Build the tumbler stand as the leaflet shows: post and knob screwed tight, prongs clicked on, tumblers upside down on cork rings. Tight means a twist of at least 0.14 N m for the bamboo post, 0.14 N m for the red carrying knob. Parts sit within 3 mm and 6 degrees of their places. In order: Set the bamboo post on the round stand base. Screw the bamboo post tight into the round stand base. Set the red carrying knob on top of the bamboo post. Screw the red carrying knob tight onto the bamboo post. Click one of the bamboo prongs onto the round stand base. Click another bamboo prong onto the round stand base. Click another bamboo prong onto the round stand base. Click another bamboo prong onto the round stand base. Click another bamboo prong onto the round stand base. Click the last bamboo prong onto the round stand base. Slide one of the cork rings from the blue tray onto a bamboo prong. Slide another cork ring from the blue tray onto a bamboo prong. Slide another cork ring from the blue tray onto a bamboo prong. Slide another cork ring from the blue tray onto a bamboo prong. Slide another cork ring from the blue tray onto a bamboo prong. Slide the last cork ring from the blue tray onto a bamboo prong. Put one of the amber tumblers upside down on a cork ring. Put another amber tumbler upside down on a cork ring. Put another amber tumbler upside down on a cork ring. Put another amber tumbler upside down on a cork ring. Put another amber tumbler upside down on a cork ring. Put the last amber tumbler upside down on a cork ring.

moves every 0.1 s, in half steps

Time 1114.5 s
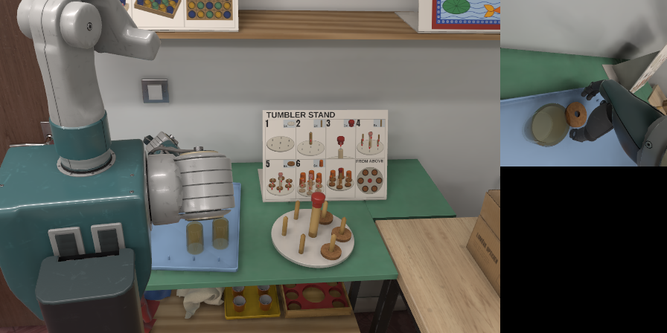C535 R456734560500600499571500570074t515502624i524591625m506591625r490540566l479539559e471666466

hold
hold
R499500496
hold
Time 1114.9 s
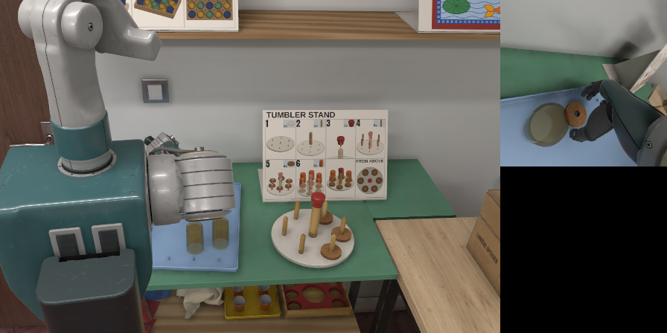C535 R456734560500600499571501570074t515502624i524591625m506591625r490540566l479539559e471667466

hold
hold
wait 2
R500496494
hold
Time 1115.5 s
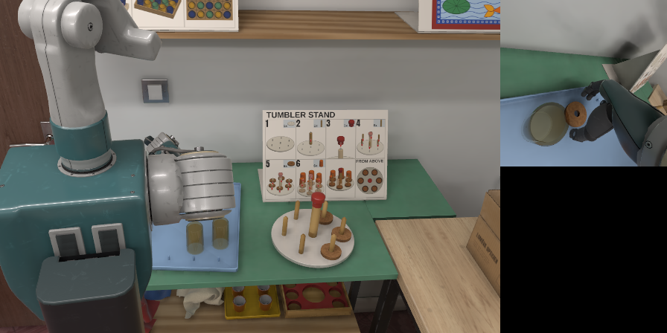C535 R456734559500600499571500570074t515502624i524591625m506591625r490540566l479539559e471667466

hold
hold
R500512494
R500526494
R502528493
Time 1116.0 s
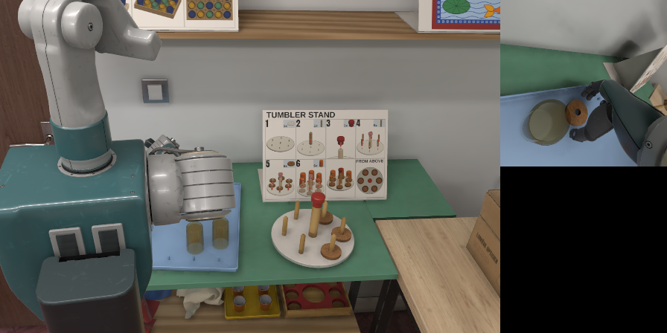C535 R456737559500600499571501570074t515502624i524591625m506591625r490540566l479539559e470667466

R501516496
hold
R499500496
hold
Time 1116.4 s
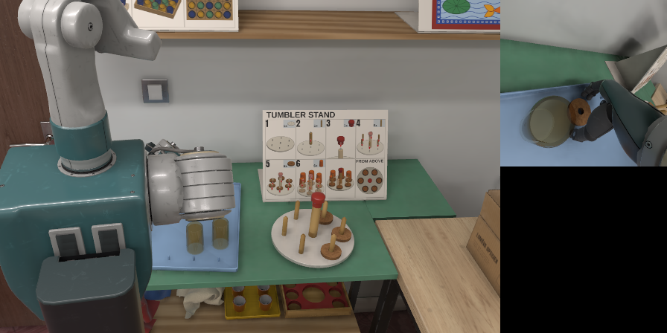C535 R456739559500600499571501570074t515502624i524591625m506591625r490540566l479539559e469666466

hold
hold
R499498496t500504500i500496500m500497500
R499500496t500506500i500493500m500495500
hold
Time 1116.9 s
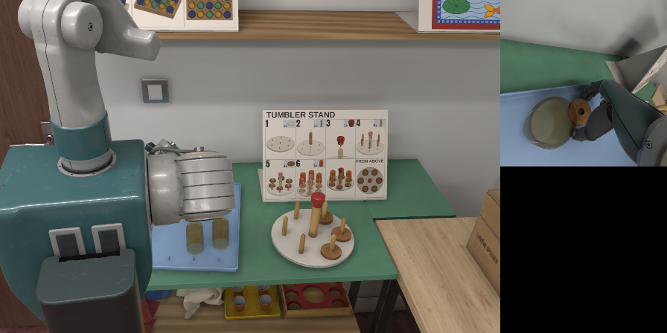C535 R456739559500600499571500570068t515505624i524588625m506588625r490540566l479539559e468665467

Rt500505500i500493500m500495500
Rt500505500i500494500m500495500
Rt500505500i500494500m500495500
R498500494t500505500i500494500m500495500
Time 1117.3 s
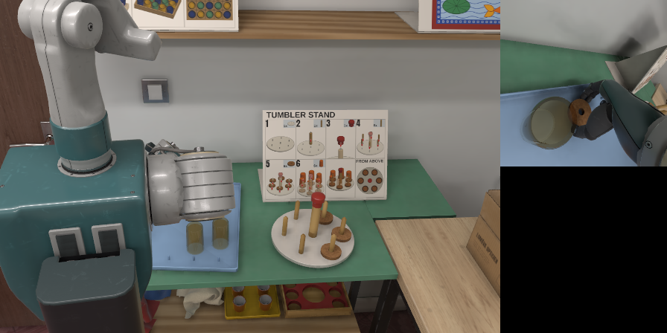C535 R456739559500600500571500570056t515511624i524582625m506582625r490540566l479539559e468665467

Rt500504500m500495500
R498500494500500500500t500504500i500495500m500499500
Rt500499500i500495500m500501500
R501492496t500501500i500500501m500499500
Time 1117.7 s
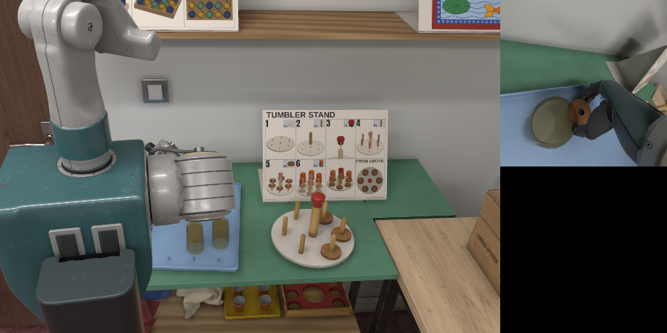C535 R456739559500600500571500570052t515512624i524579625m506581625r490540566l479539559e468665467

R501482496t501506500i500498500m500496500r500500499
R501468496t501513499i499496500m500494499r500500497l500500497
R498460494t501514499i499494499m500494499l501500497
R500462494r500500497
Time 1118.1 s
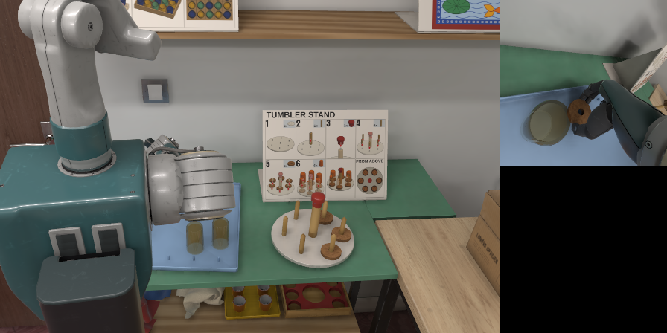C535 R456734559500600500571500570050t515514624i523579625m506579625r490540563l479539557e472668465

R499470496t500514498i500493499m500493499r500500497l501501498
R499484496l501500498
Rr500500497l500500498
Rr500500497l500500498
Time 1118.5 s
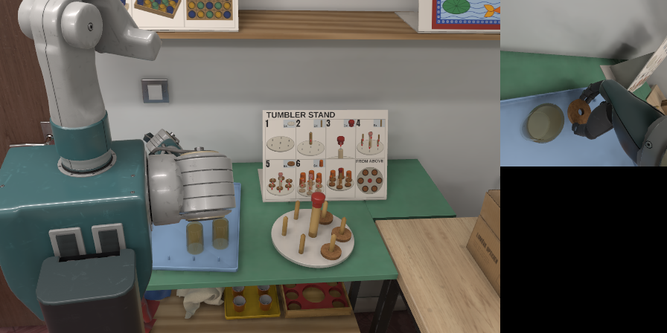C535 R456731559500600500571500570050t515514624i524579625m507579625r491540560l479539554e473668465

hold
R502494495r499501497l500501498
R519478483
R541460465
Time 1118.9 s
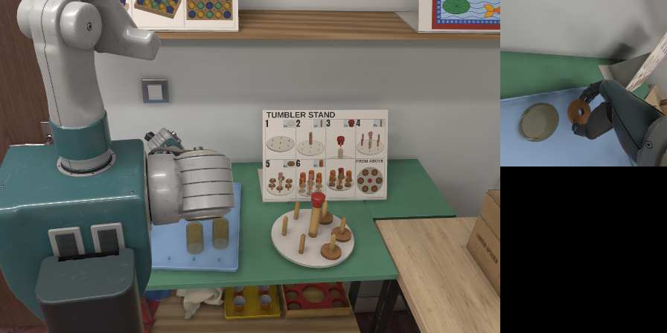C535 R459728557500600500571500570050t515514624i524579625m507579625r490541557l479540552e476670464

R569454444t501513498r500501499l500501499e592546459
R587456429e605544450
R597458421498502501500e609536442
R599460419r500502499
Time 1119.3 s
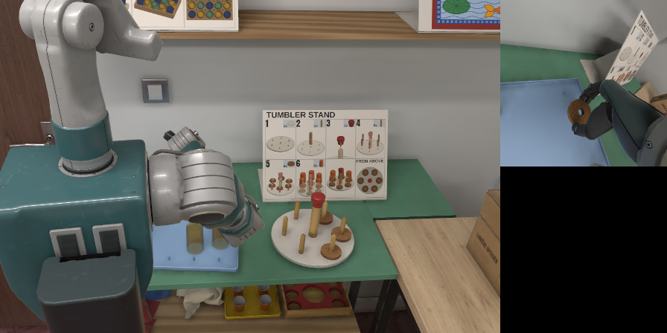C535 R477719543500600500572500569050t515514624i524578625m507579625r490542556l478541551e497680453

R600460418
R602460417
R602458417
R602460417498502501500
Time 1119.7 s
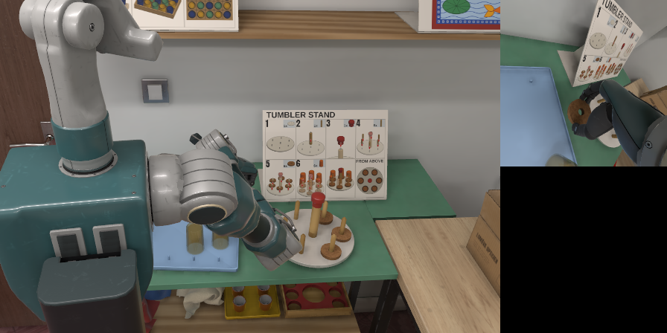C535 R499711527500600500572500569050t515514624i524578625m507579625r490543556l478541551e517683439

R602460417
R602460417e594472424
R602458417e590462419
R603460419499502498500e582458414
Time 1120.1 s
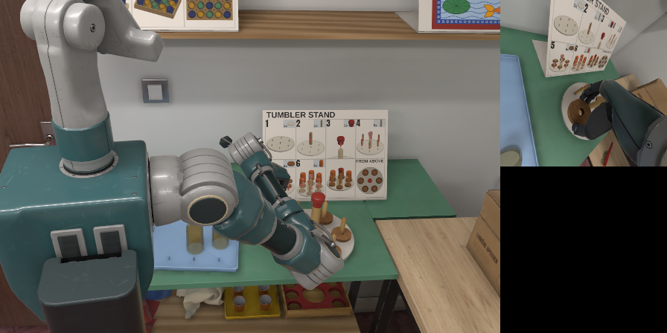C535 R520703510500600500573500569050t515514624i524578625m507579625r490543556l478541551e536678422

R603466419
R599480420498502501500
R584522430498502501500t502514498
R562568448
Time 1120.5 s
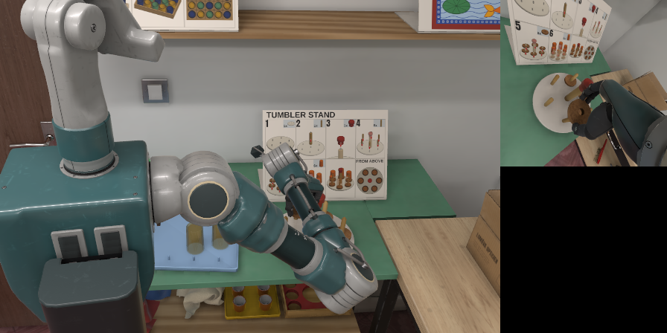C535 R539703495500600500573500568050t515514624i524578625m507579625r490543556l478541551e548671402

R534586469
R511574488
R499546498
hold
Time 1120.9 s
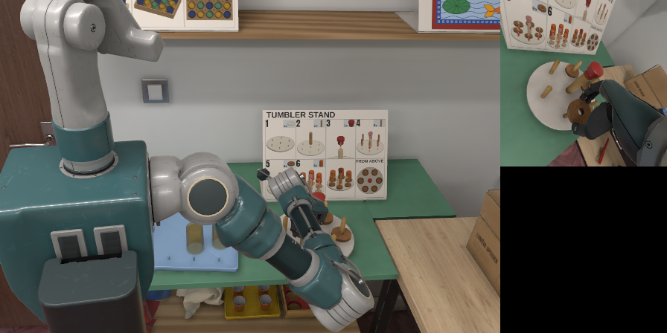C535 R542716493500600499574500568050t516514624i524579625m507579625r490543556l478541551e545674395

hold
hold
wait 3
R496498501
hold
